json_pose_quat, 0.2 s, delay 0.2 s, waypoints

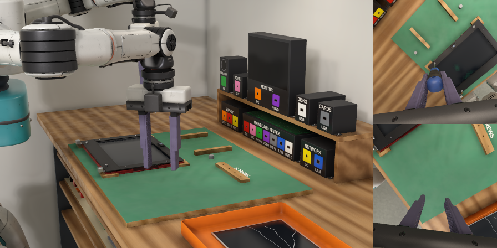R 395 -332 98, 0 0 -100, 82 -57 0, 50. L 474 134 193, 0 0 -100, -50 -87 0, 31. Base. Camera 112 -1463 489, 28 93 -25, 96 -29 -2
{"right": {"position": [0.395, -0.332, 0.098], "rotation": [0.001, 0.885, 0.465, 0.001], "gripper": 0.050}, "left": {"position": [0.474, 0.134, 0.193], "rotation": [0.000, 0.966, -0.258, -0.001], "gripper": 0.031}, "base": [0.000, 0.000, 0.000]}

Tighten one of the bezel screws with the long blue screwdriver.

{"right": {"rotation": [0.002, 0.883, 0.470, 0.002]}, "left": {"position": [0.474, 0.132, 0.194], "rotation": [0.001, 1.000, -0.012, -0.001], "gripper": 0.000}, "base": [0.000, 0.000, -0.001]}
